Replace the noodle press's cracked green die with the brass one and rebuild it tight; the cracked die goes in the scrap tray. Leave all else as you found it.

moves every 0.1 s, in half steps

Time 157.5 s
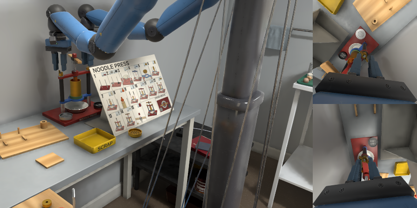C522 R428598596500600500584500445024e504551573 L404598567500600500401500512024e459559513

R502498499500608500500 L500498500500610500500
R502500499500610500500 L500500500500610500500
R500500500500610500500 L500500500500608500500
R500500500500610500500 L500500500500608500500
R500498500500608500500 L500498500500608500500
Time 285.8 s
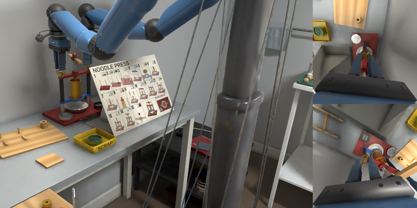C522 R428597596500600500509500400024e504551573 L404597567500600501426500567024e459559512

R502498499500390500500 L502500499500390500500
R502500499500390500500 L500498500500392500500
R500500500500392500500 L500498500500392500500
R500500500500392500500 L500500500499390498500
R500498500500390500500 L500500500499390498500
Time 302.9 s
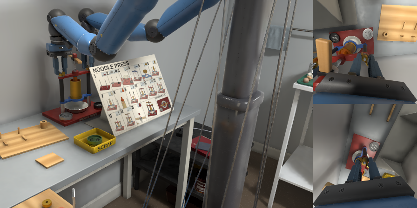C522 R428602596500600500597500476024e504551573 L404602567500600500413501451024e460560512

R502498499500596500500 L500498500501596502500
R502500499500596500500 L500498500500596500500
R502500499500596500500 L500498500500596500500
R502498499500596500500 L500498500500596500500
R502498499499594498500 L500498500500594500500
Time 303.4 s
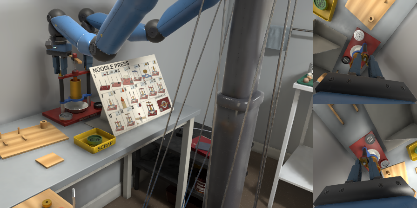C522 R428602596500600500540500408024e504551573 L404602567501600500408500540024e460560512

R502500499499596498500 L499498498500594500500
R502500499500596500500 L499498498501596502500
R502500499500596500500 L500498500501596502500
R502498499500594500500 L502500499500596500500
R502498499500592500500 L500500500500592500500
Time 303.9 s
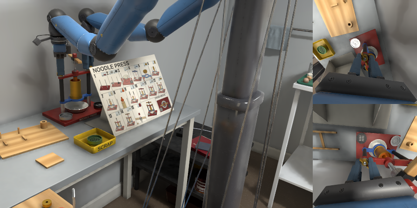C522 R428602596500600500452500412024e504551573 L404602567501600500476500597024e460560512

R501500497500586500500 L500498500500586500500
R501500497500574500500 L500498500501576502500
R501500497500564500500 L500498500501564502500
R501500497500552500500 L500498500500550500500
R499500498498540501500 L500500500500540500500
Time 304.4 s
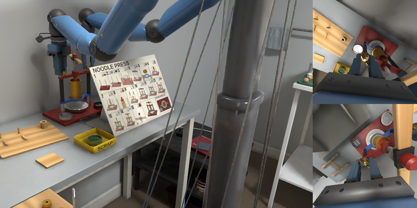C522 R428602596500600501408500461027e504552573 L404602567500600500540500592026e460560512

R499500498498530501500 L500500500500530500500
R500500500500522500500 L500500500500522500500
L500500500500514500500
R498500501500506500500
hold
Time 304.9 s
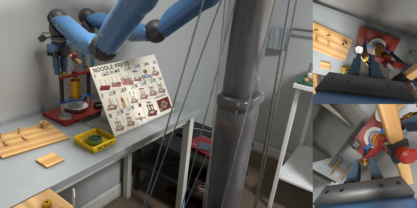C522 R428602596500600500403500475028e504552573 L404602567500600500554500584027e460560512

hold
L500500500500504500490
L500500500500504500490
L500500500500504500490
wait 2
L500500500500504500490
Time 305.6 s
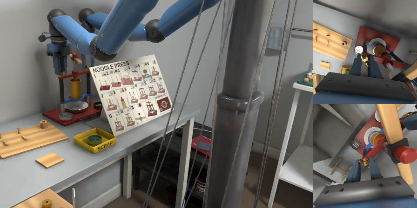C522 R428602596500600500403500476028e504551573 L404602567500600500554500584022e460560512

L500500500500504500490
L500500500500504500491
L500500500500504500491
L500500500500504500491
hold
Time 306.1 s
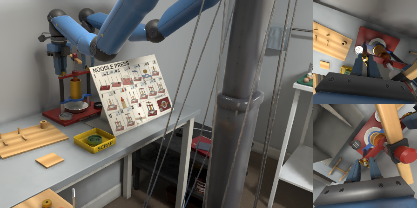C522 R428602596500600500403500476028e504551573 L404602567500600500553500585018e460560512

R498500501500502500512 L500500500500506500522
hold
hold
hold
hold
hold
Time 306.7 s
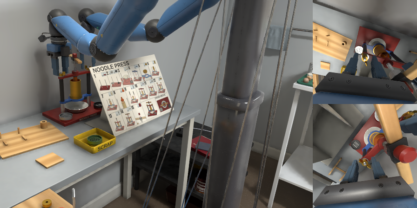C522 R428603596500600500403500477040e504551573 L404602567500600500555500584040e460560512

R502498499 L500498500
hold
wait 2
R500500500500500500460
hold
hold
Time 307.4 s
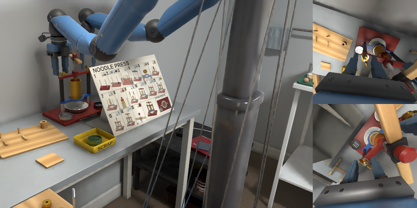C522 R428602596500600500403500477040e504551573 L404602567500600500555500583040e460560512

hold
hold
hold
hold
hold
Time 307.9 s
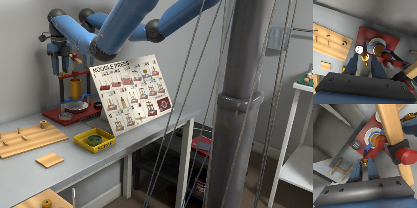C522 R428602595500600500403500476020e504551573 L404602567500600500555500583040e460560512

hold
hold
R498498504500504500520
hold
hold
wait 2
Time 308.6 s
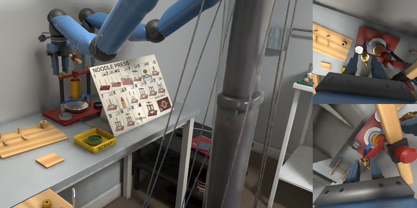C522 R428602596500600500403500476031e504552573 L404602567500600500555500583040e460560512

hold
R500500500
hold
hold
hold
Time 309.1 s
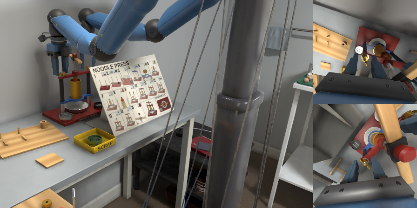C522 R428602596500600500403500477040e504551573 L404602567500600500555500583040e460560512

hold
R502500499
hold
hold
hold
R497472502500494500508 L501478497500494500500
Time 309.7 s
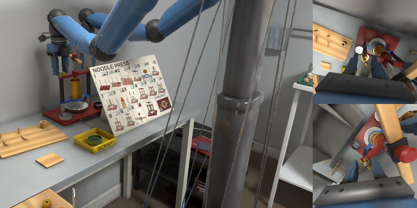C522 R428602596500600500403500477040e504551573 L404602567500600500555500584040e460560512

R490444503500488500500 L501460490500486500520
R475422508501482502500 L501468467503474501500
R460412503500476500500 L503486442505466504500
R457424470500472500500 L504500428507464508500
R463448436500472500500 L503506422510464508500
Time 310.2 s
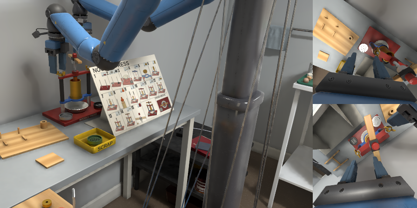C522 R420583595500600500409499459048e496541574 L405596556496600503533498595051e463566504

R474474425500476500500 L504508419508464507500
R487490434500482500500 L505506421507462505500
R496498461 L506508423506462503500
R499500491500498500500 L505508425505464504500
L505508425504464502500
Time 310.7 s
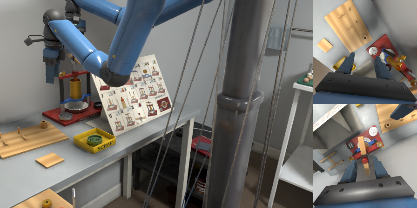C522 R416580581500600500415500447048e493539567 L406599532488599508494491599060e473575489

L503508426504464502500
L503506438503468501500
L503504454503476501500
L502502476500488500500
hold
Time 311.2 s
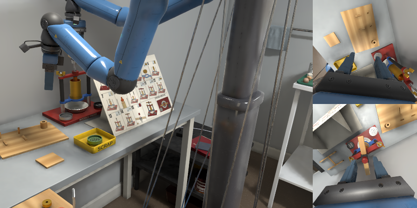C522 R416580581500600500415500447048e493539568 L407600519485599508473488595060e479578482

R500500500
L501500502500500500500
L500500500
hold
hold
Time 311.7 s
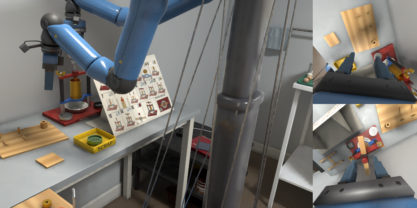C522 R416580581500600500415500447048e493539568 L407600520485599508472488595060e479578482

R499508503
R499520505
R499540503
R500556500
R500550500
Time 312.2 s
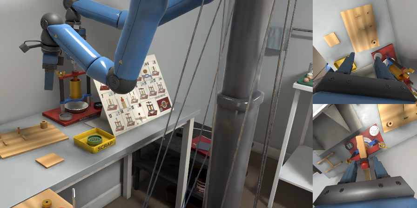C522 R416588582500600500415500447048e494540568 L407600520485599508473488595060e479578482

R500534500
R500516500
R502504499
hold
R500500500500500500493
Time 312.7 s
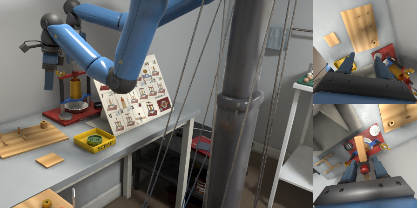C522 R416593582500600500415500447048e495541568 L407600520485599508473488595060e479578482

hold
R500498500
hold
R502500499500500500493
hold
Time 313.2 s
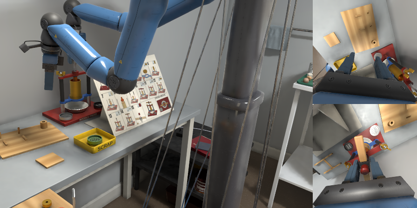C522 R416593582500600500415500447034e495541568 L407600520485599508473488595060e479578482

R500498500500500500493
hold
R500498500500500500493
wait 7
R498498501
R498496501
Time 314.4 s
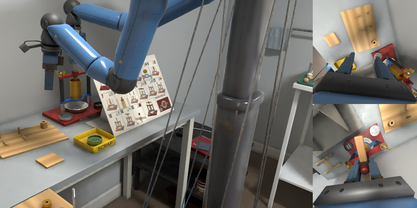C522 R416593582500600500415500447027e494540568 L407600520485599508473488595060e479578482

hold
hold
R498496501500544500500
R498496501502590499500
R498496501502606499500
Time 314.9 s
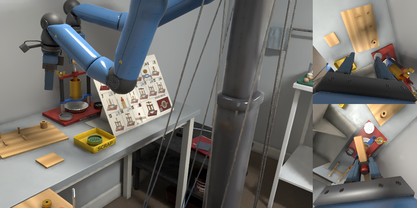C522 R416593582500600500401500488027e494540568 L407600520485599508473488595060e479578482

R498496501500610500500
R498496501500610500500
R498496501502604499500
R498496501500576500500
R500496500500546500521
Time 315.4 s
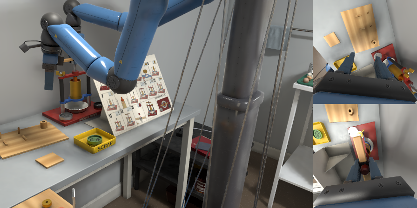C522 R416593582500600500425500567028e494540568 L407600520485599508473488595060e479578482

R500496500500524500500
hold
R500498500
hold
hold
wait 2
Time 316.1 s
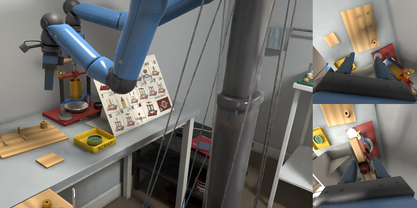C522 R416593582500600500430500572048e494540568 L407600520485599508473488595060e479578482

R502500499
hold
R502500499
hold
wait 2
R500482500500496500500
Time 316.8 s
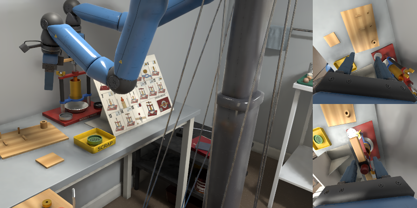C522 R416593582500600500430501572048e494540568 L407600520485599508473488595060e479578482

R505466504500490500512
R522470526500480500500
R542486552500470500500
R553504571500464500500
R562520578500462500500
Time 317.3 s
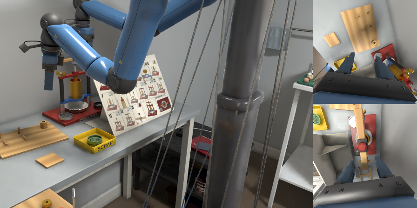C522 R425589594500600500414500551060e499546572 L407600520486599508473488595060e479578482

R568526574500462500500
R573528566500462500500
R580526553502462499500
R589526541502462499500
R592526534504462502500
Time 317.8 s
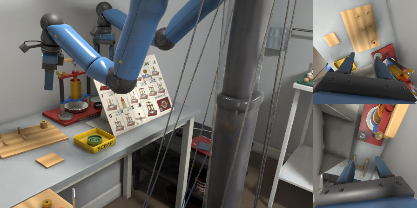C522 R445595609499600500402499521060e515560578 L407600520486599508473488595060e479578482

R590526531506464506500
R570520524503472505500
R546512515502482503500
R523506507503490501500
hold
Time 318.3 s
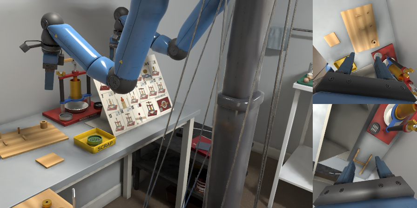C522 R461600615495600503400495497060e530570576 L407600520485599508473488595060e479578482

hold
hold
hold
hold
hold
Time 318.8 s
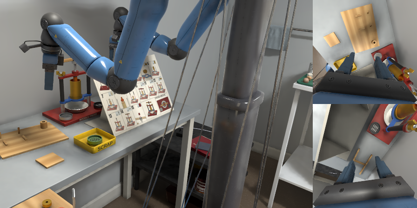C522 R461600614495600503400495498060e529570576 L407600520485599508473488595060e479578482

hold
hold
hold
hold
hold
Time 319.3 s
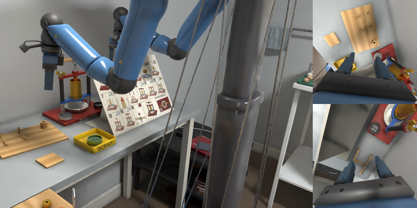C522 R461600614495600503400495498060e529570576 L407600520486599508473488595060e479578482

hold
hold
hold
hold
hold
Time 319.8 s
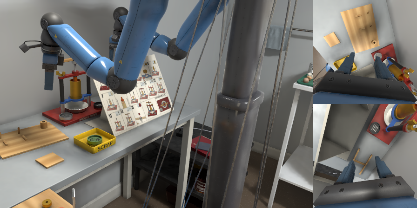C522 R461600614495600503400495498060e529570576 L407600520485599508473488595060e479578482

done
